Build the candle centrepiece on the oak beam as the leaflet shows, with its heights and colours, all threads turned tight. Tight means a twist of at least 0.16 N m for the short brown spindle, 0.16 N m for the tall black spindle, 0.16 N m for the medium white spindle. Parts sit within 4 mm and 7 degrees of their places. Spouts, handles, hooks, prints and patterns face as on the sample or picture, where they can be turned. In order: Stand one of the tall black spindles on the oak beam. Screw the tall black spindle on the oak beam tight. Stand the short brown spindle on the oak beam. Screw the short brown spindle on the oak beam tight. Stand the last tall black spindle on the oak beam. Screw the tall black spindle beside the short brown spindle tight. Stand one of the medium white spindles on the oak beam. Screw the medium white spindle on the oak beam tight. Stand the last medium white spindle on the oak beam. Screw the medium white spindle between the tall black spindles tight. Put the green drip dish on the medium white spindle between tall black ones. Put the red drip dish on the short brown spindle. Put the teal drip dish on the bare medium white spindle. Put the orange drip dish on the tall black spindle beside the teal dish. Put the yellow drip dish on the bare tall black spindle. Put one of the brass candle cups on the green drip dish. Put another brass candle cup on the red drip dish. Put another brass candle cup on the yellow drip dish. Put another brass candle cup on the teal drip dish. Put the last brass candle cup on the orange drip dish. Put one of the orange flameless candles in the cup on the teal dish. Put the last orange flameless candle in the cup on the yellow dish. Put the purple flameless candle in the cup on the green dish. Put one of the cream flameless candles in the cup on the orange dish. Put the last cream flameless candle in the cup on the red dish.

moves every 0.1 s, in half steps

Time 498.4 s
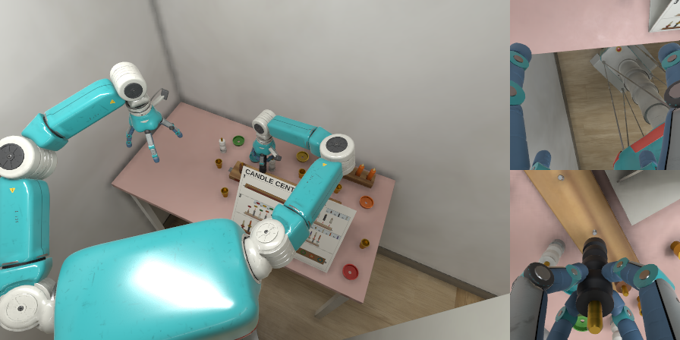C557 R512747426500600500402500519024t500483623i517500623m500519623r480500623e562670377 L429670392500600499597500524126t500573623i573500623m500427623r427500623e373636351

R504564493
R501556496
R500542497
R500526500
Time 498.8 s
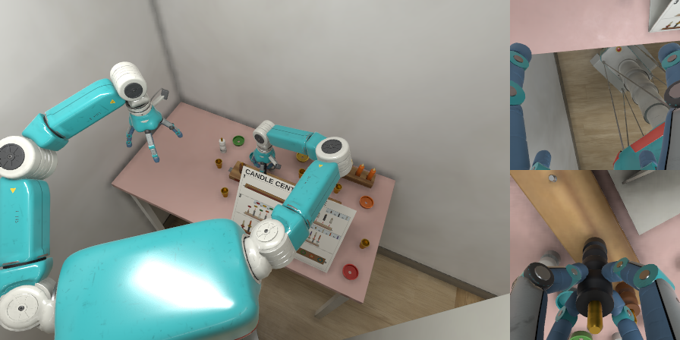C557 R512758425500600500402500519024t500483623i517500623m500519623r480500623e560675379 L429670392500600499597500524126t500573623i573500623m500427623r427500623e373636351

R500518497
R500516497
R501508499
hold
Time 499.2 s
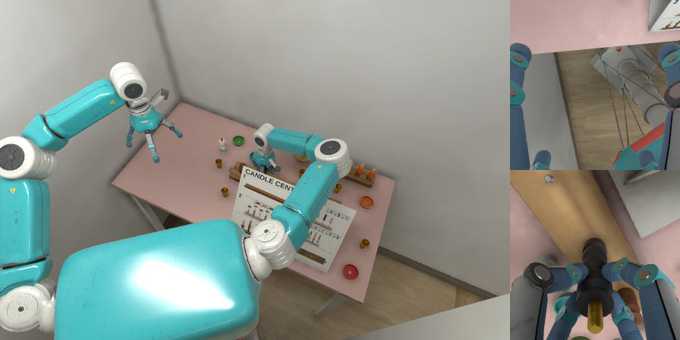C557 R512761425500600500402500519024t500483623i517500623m500519623r480500623e560677379 L429670392500600499597500524126t500573623i573500623m500427623r427500623e373636351

hold
hold
R500500500500528500500
R500500500500558500500
R500500500500582500500
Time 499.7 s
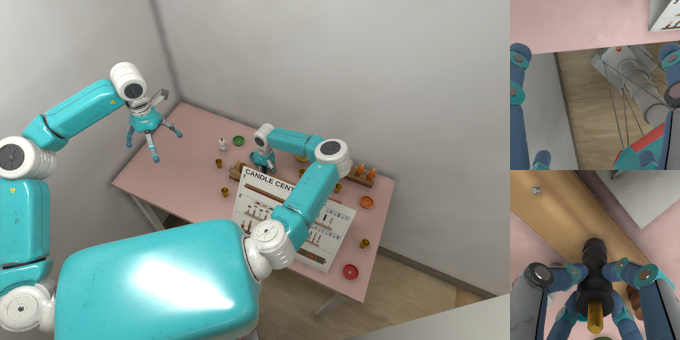C557 R512761425500600500411500545024t500483623i517500623m500519623r480500623e560677379 L429670392500600499597500524126t500573623i573500623m500427623r427500623e373636351

R500500500500598500500
R501500501500602500500t500519489i473501483m499470482r528501483e499498501
R501500501499604501500i473501483m499470482r528501483
R501500501499606501500i473501483m499470482r528501483
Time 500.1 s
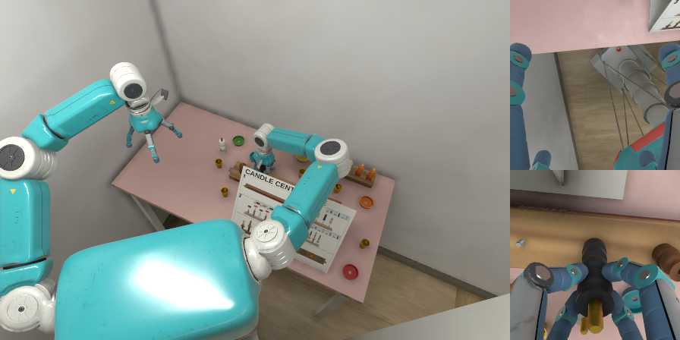C557 R512761425499600500466500594024t500483623i517500623m500519623r480500623e560677379 L429670392500600499597500524126t500573623i573500623m500427623r427500623e373637351

R501500501499606499500i473501483m499470481r528501482
R501500501499606499500i473501483m499470481r528501482e499496501
R503500500500606500500i473501483m499470482r528501483
R503500500500604500500i473501483m499471482r528501482
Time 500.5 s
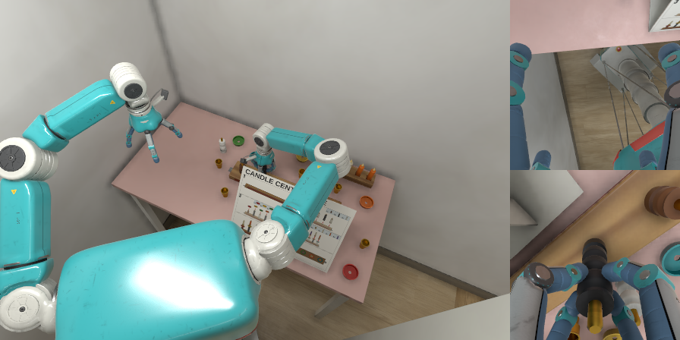C557 R511761425500600500542500591024t500483623i517500623m500519623r480500623e560677379 L429670392500600499597500524126t500573623i573500623m500427623r427500623e374637351

R503500500497604500500i473501483m499471482r528501482
R503500500497604500500i473501483m499471482r528501482
R503500500500606500500i473501483m499471482r528501482e500498500
R504500499500606500500i473501483m499471482r528501482
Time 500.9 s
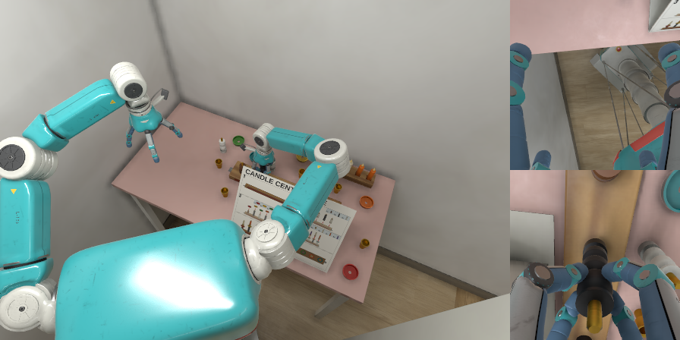C557 R511761426499600500590501544024t500483623i517500623m500519623r480500623e560677379 L429670392500600499597500524126t500573623i573500623m500427623r427500623e374637351

R503500497499604499500i473501483m499471482r528501482
R503500497499604499500i473502483m499471482r528501482
R503500497500596500500i473502483m499471482r528501482e499498501
R503500497500560500500i473502483m499471482r528502482
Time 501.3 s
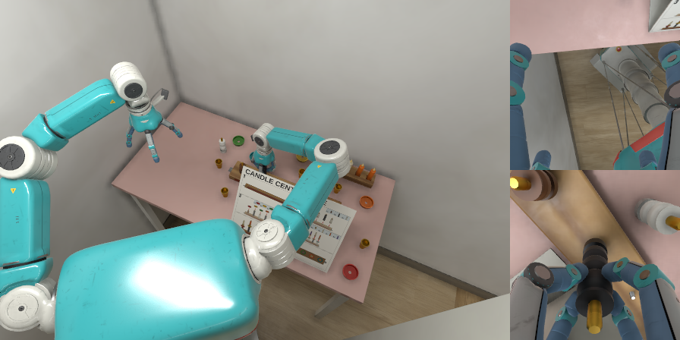C557 R512761426500600500594500466024t500483623i517500623m500519623r480500623e560677379 L429670392500600499597500524126t500573623i573500623m500427623r427500623e373636351

R503500497500522500500i473502483m499471482r528502482
Ri473502483m499471482r528502482
Ri473502483m499471482r528502482
R501500496499500501500t500515493i479501489m499477488r522501488
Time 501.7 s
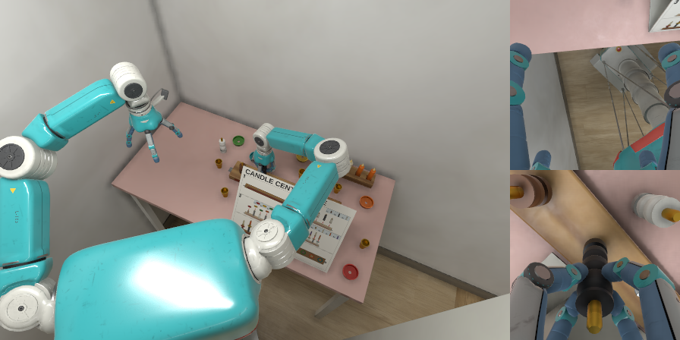C557 R512761426500600500592501461024t500483623i517500623m500519623r480500623e559677379 L429670392500600499597500524126t500573623i573500623m500427623r427500623e373636351

Rt500505498i492500497m500492497r508500497
R501498496500496500500t500499500i501500500m500501500r499500500
R501498496500486500500t500498500i502500500m500502500r498500500
R500496497500472500500t500497500i503500500m500503500r497500500
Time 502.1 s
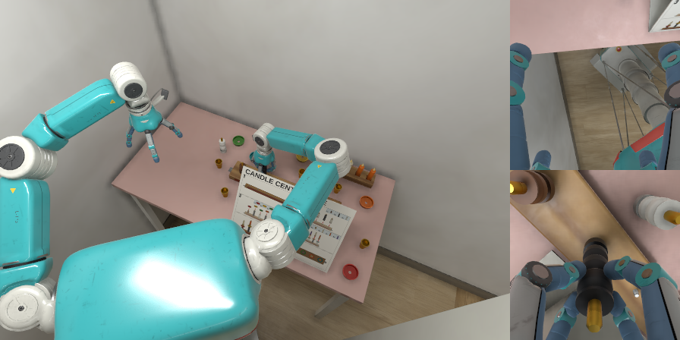C557 R512761425499600500595501468029t500480624i520500624m500521623r478500623e560677379 L429670392500600499597500524126t500573623i573500623m500427623r427500623e373636351

R500496497500440500500t500497500i503500500m500504500r496500500
R500494497500408500500t500494499i506500499m500504500r495500500
R500494497500396500500t500496500r498500500e500496500
R499496499501392501500i503500500r499500500
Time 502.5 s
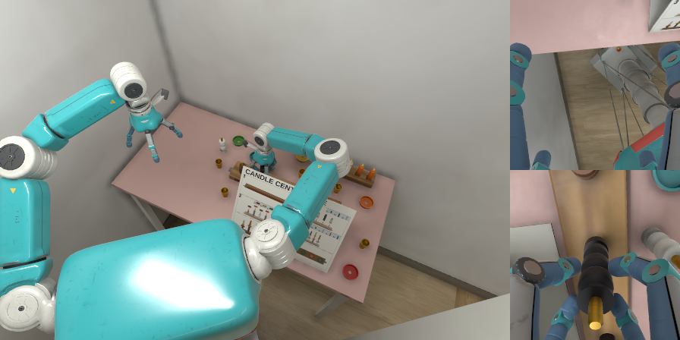C557 R512761425500600500594501533037t500475623i525500623m500525623r474500623e560677379 L429670392500600499597500524126t500573623i573500623m500427623r427500623e373636351

R500496500501392501500
R501496499503392500500
R501496499503392500500e499496501
R500498497500392500500
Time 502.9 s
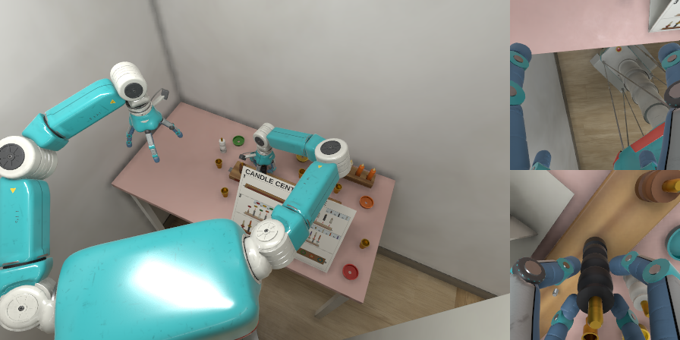C557 R512761425500600500541500591038t500474623i526500623m500526623r474500623e560677379 L429670392500600499597500524126t500573623i573500623m500427623r427500623e373636351

R499496499500392500500
R501498499500392500500
R501498499501392501500e499498501
R501498499501392501500
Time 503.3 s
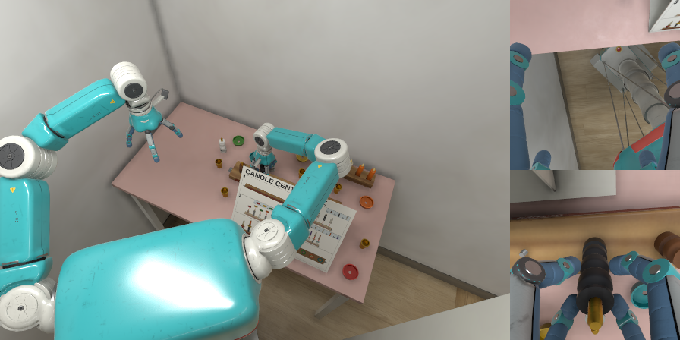C557 R512761425499600500463500593038t500474623i526500623m500526623r474500623e560677379 L429670392500600499597500524126t500573623i573500623m500427623r427500623e373636351

R499496499503392500500
R500498497501392499500
R501496499500392500500
R501496499500392500500e499496501
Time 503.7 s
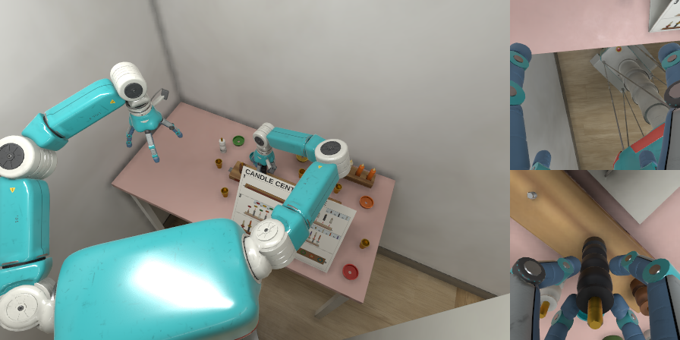C557 R512761425500600500407500537038t500474623i526500623m500526623r474500623e560678379 L429670392500600499597500524126t500573623i573500623m500427623r427500623e373636351

R499498499501392501500
R499496499501392501500
R501496499500392500500
R501498499501394499500e500498500
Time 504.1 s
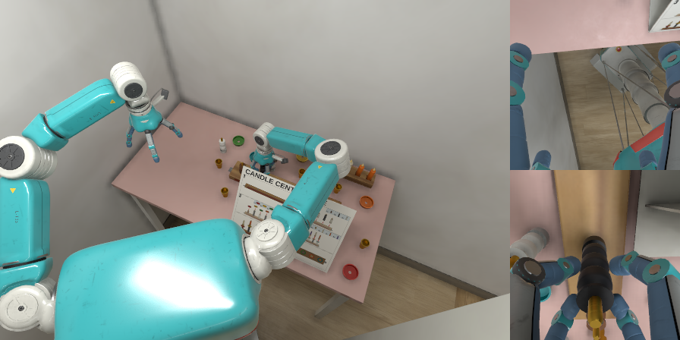C557 R512761425500600499405499468038t500474623i526500623m500526623r474500623e560678379 L429670392500600499597500524126t500573623i573500623m500427623r427500623e373636351

R500498497503392500500
R500496497501392501500
R501496499500394500500e500498500
R501498499500392500500
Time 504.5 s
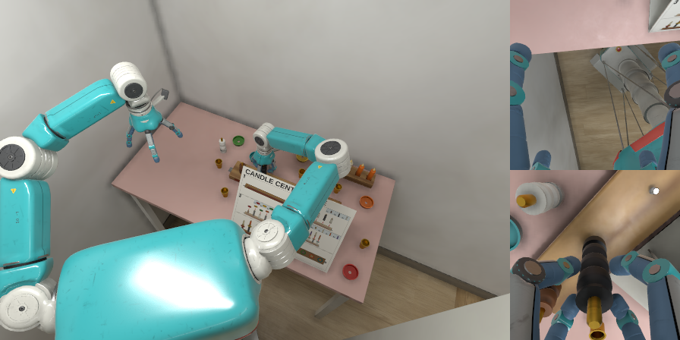C557 R512761425500600500457500410038t500474623i525500623m500526623r474500623e560677379 L429670392500600499597500524126t500573623i573500623m500427623r427500623e373637351

R499498499501390501500
R499498499501392501500e501498499
R501498499501392501500
R501496499503400500500
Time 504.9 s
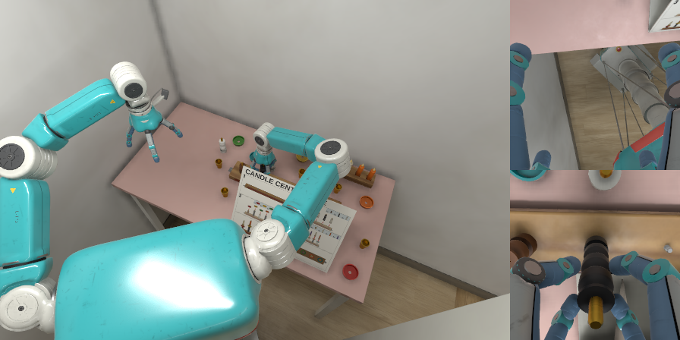C557 R512761425499600500536500407038t500474623i525500623m500526623r474500623e560677379 L429670392500600499597500524126t500573623i573500623m500427623r427500623e373636351

R500498497501438499500
R501496499500478500500
R500496500500496500500
hold
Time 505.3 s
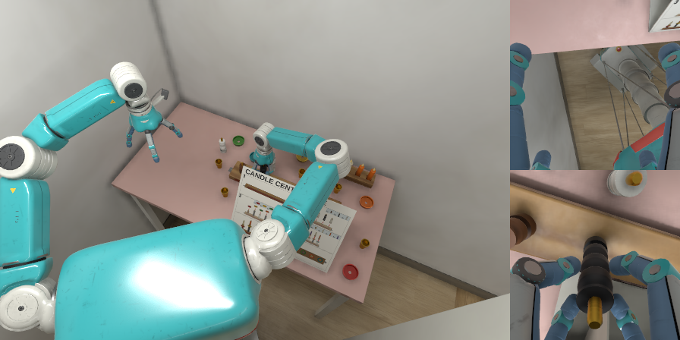C557 R512761425500600500561500421038t500474623i525500623m500526623r474500623e560678379 L429670392500600499597500524126t500573623i573500623m500427623r427500623e373636351

R500498497t500505500i495500500m500495500r504500500
R500498497t500506500m500494500r505500500
R500498497500504500500t500506500i494500500m500494500
R501496499500514500500t500506500i494500500m500494500r505500500
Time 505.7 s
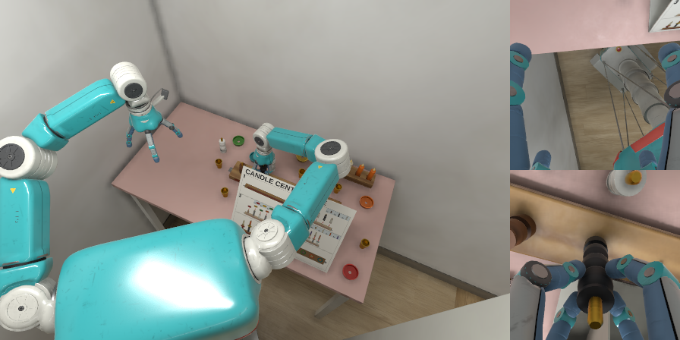C557 R512761425500600500559500419028t500480624i521500624m500521624r479500623e560678379 L429670392500600499597500524126t500573623i573500623m500427623r427500623e373636351

R501496499500528500500t500501499i494500499m500494499r505500500
R500498497500560500500i499500499m500499499r505500500e500496500
R500498497500590500500t500507497i492500496m500491496r507500497
R499498499499604501500t500515493i481500490m500481490r517500491
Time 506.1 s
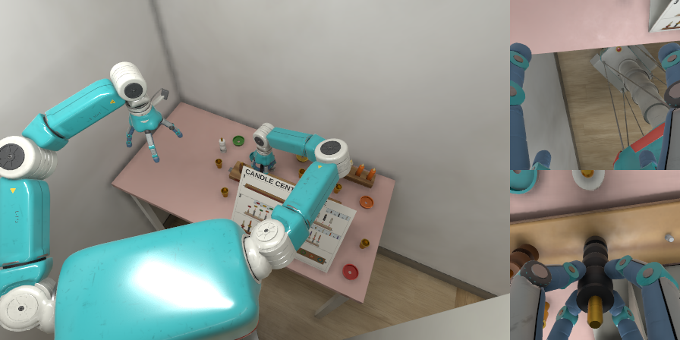C557 R512761425500600500512500401026t500481623i520500623m500520624r481500623e560677379 L429670392500600499597500524126t500573623i573500623m500427623r427500623e373636351

R501498499499608501500t500520490i473500484m500473484r524500485
R500496497499608499500t500516492i478500488m500478488r519500489e499496501
R500496497499608499500i478500489
R500496497499610499500i479500489
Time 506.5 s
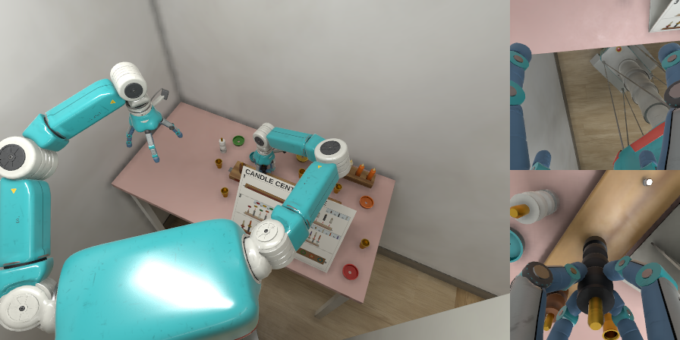C557 R512761425500600500436500423024t500482623i519500623m500519623r481500623e560677379 L429670392500600499597500524126t500573623i573500623m500427623r427500623e373637351

R500496497500610500500
R500496497500608500500e500498500
R500496497500606500500
R499496499499608501500
